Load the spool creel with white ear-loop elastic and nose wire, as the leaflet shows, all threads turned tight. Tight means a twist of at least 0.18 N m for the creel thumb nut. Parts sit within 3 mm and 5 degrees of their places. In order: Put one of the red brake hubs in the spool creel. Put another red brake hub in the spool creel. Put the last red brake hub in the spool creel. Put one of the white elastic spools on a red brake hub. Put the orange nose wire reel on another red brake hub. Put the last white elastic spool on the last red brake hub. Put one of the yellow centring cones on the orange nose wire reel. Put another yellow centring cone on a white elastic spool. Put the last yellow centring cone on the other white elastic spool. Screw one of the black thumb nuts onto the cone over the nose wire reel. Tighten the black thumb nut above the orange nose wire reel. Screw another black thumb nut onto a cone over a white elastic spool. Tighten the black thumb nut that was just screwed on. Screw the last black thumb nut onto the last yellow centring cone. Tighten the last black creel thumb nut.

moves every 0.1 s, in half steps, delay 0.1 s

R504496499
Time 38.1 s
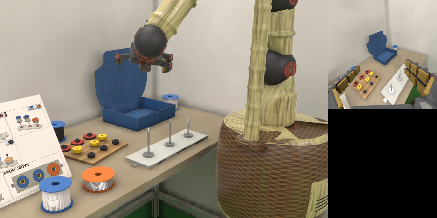C518 R482556537486538591599510511132e557459517

B498502500
B494507500
B487513500
B481520500
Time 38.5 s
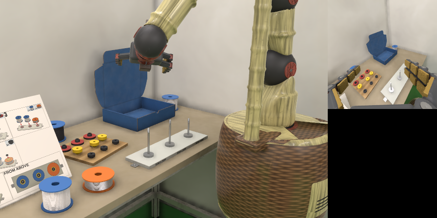C518 R482556535486539591599510511132e557459515

B476525501
B473529501
B471531501
B470532500
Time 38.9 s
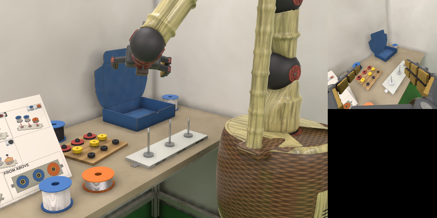C518 R480556520486538591599509511132e556459502

B472530500
B475526500
B480521501
B485516501
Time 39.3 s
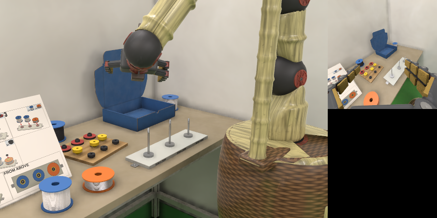C518 R478556504486538591599509511132e554459486

B492509500
hold
R501498506
hold
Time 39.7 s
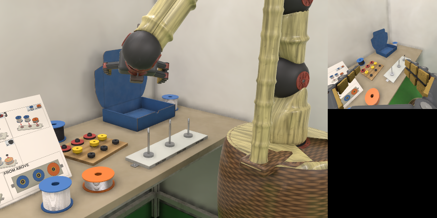C518 R478556500486538591599509511132e554459480

hold
hold
hold
hold
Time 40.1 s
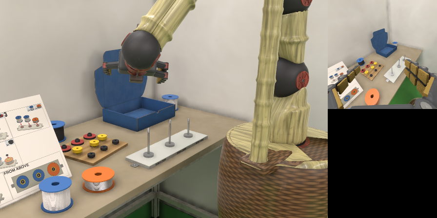C518 R478556500486538591599509511132e553459480

hold
R496504509494502499500
R488514519487502499500
R475528536475502497500
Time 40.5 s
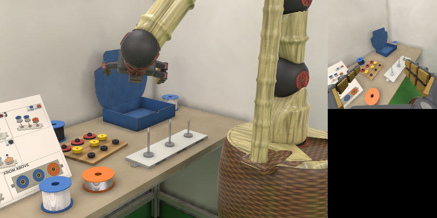C518 R477557501487541590599509510132e553459480

R466538550463502498500
R456548563453500502500
R450554570450496507500
R446558573452492513500
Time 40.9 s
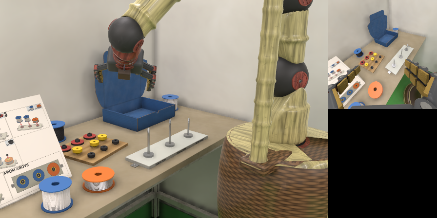C518 R469566512488563577599510507132e553458488

R444558574457490518460
R444558574465490520460
R444558574474490522460
R443558576484490522500
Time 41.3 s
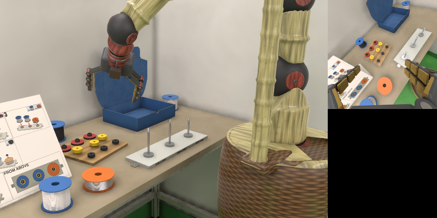C518 R456579528477579556597523508132e553457498

R443558578494490520500
R445558577500494510460
R445556575504498499460
R445556575501500487460
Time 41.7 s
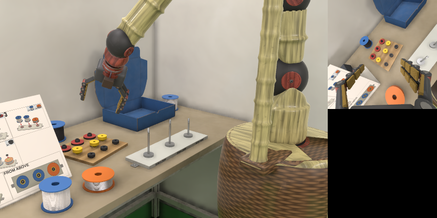C518 R444591544467579551594532511108e544462504

R447558577497502478460
R448558579490502473468
R447560577482500473500
R447558575472498475500
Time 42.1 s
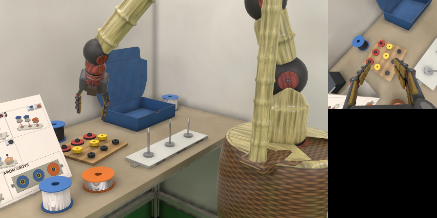C518 R432604559482586548598516508072e525472513

R447558575464496477500
R445556575457494481500
R446558573454494485500
R450554564455494491500
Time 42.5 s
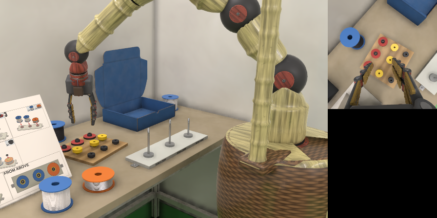C518 R420617575497597524600501508063e508488529

R461550554463494498500
R475540534476496501500
R489532517488498503500
R497520503497498503500
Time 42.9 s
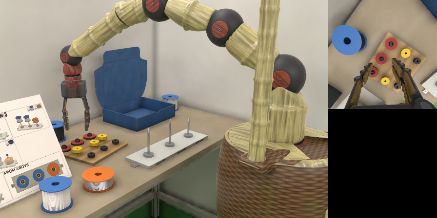C518 R413627585501600501599499511063e499507545

R502512502
R504506501
hold
R502496500
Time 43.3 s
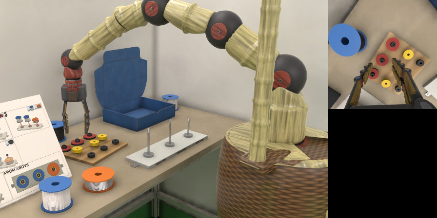C518 R412630585500600500599500512063e498511546

hold
hold
R504496499
R506496499
R508492498
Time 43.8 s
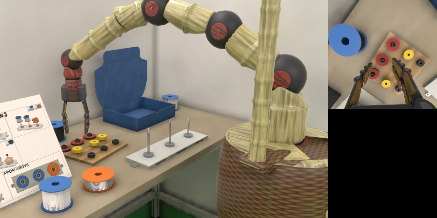C518 R412630585500600500599500512063e498511546

hold
hold
hold
hold
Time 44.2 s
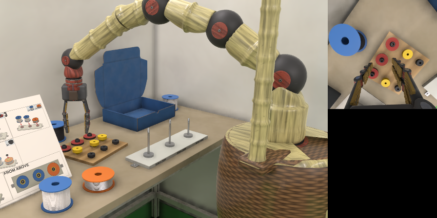C518 R413630585500600500599500512063e498510546

hold
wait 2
R502508500498496500500
R500524502498494500500
R501540504500492500500
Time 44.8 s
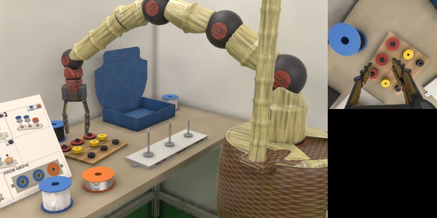C518 R413631585500600500599500514063e498511546

R501544504500492500500
R502538500
R502528500
R502514500
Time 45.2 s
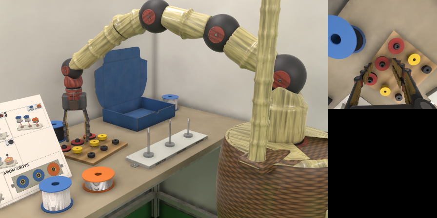C518 R412640586501600499598499518063e496517548

hold
R504496499500500502500
R504494499500500502476
hold
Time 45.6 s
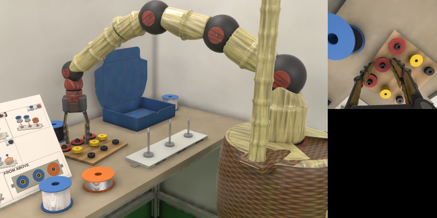C518 R412642586500600499598500518063e495518548

hold
R504498499
hold
R504496499
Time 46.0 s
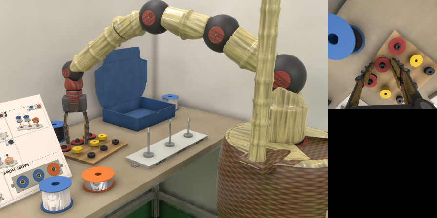C518 R412642586500600499598500518055e495518548

hold
hold
hold
hold
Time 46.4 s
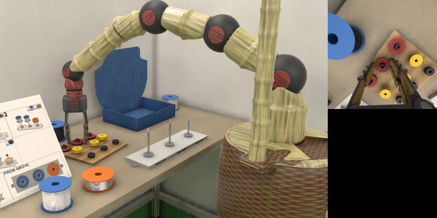C518 R412642586500600499598500518050e495518548

R504482499
R508464500
R523442503502500502500
R546434504504500501500
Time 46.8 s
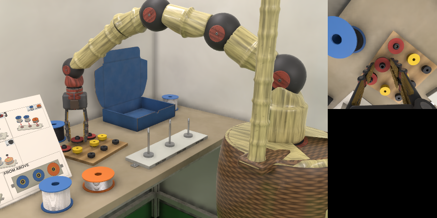C518 R413638586499600500598501518050e496516547

R578440510511498504500
R603454512515498505500
R618470513519498504500
R618474515521500504500
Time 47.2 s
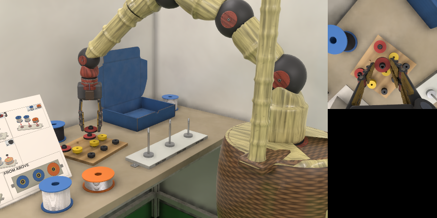C518 R429627588495600508598503519050e507497545

R620480515523500503500
R620478515523500503500
R620478517523502501500
R620478517518502500500
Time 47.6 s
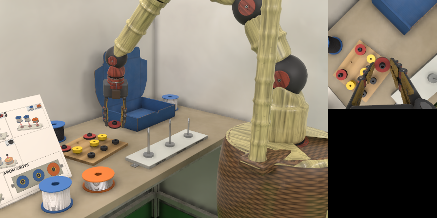C518 R453623591491597523598504520050e521481541

R620478515509504496500
R620478515501504494500
R618478515490506492500
R619480513482506494500
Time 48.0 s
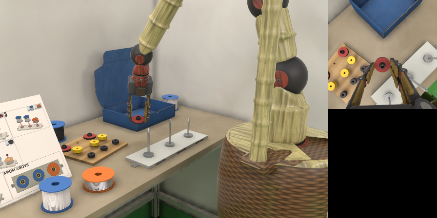C518 R477620594493596528598502518050e535472538

R619478513476508495500
R619478513476508495500
R619478513476510495500
R617480511476510495500
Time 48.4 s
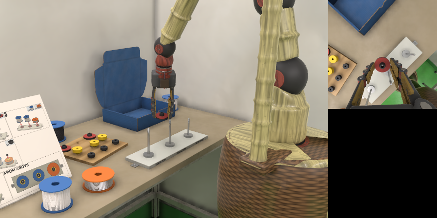C518 R501616597497599514599501513050e548465542

R607480512481510498500
R596482510485510497500
R574488509489508498500
R553494507493506497500
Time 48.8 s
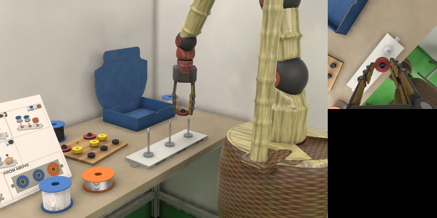C518 R522612600499600502600501506050e559461545

R529504504
R513506501
R504506499
hold
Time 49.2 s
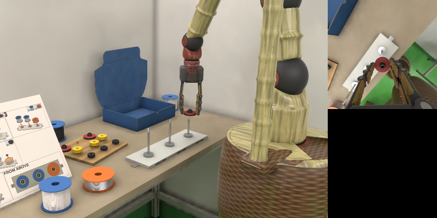C518 R527614601500600500600500504050e562461546

hold
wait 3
R500498500
hold
hold
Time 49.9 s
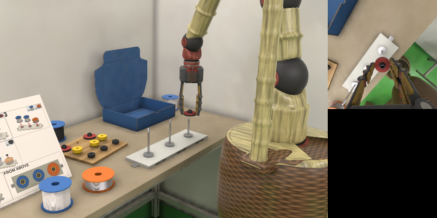C518 R527614601500600500600500504050e562462547

hold
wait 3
R502500508
R502506518
R502512528
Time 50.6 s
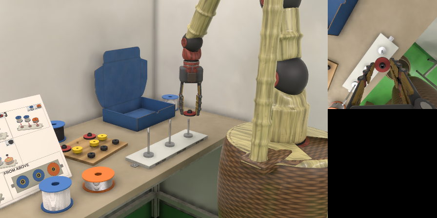C518 R527614601500600500600500504050e562462547

R501514531
R502514526
R502514518
R502512510
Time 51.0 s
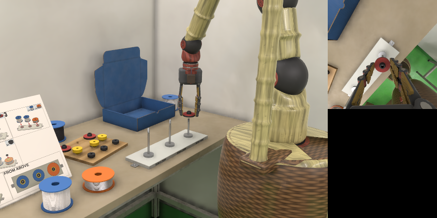C518 R526617607500600499600500504050e560465552

R502510502
R502508500
R502508498
R500508498
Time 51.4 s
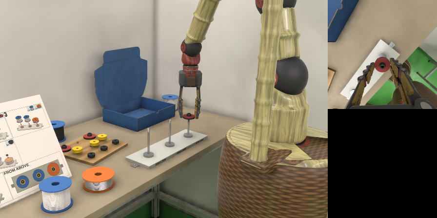C518 R527620608500600500600500504050e559467555

R502510498
hold
R502500500
hold
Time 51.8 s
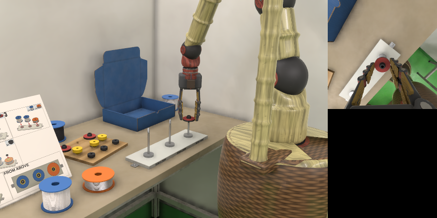C518 R526623608500600500600500504050e558468556

hold
R502508498
R502522500
R502542500
R502552500
